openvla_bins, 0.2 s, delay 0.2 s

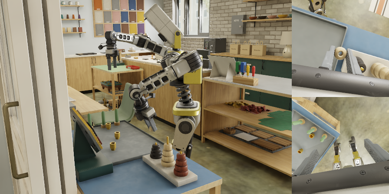R -224 -199 1897, 3 97 23, 19 -23 95, 110. L 31 148 1373, 37 82 44, 57 18 -81, 27. Base. Camera 1417, -3 -97 -23

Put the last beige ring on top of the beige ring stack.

128 128 128 128 128 128 255 140 125 93 128 128 128 49 128 128 128
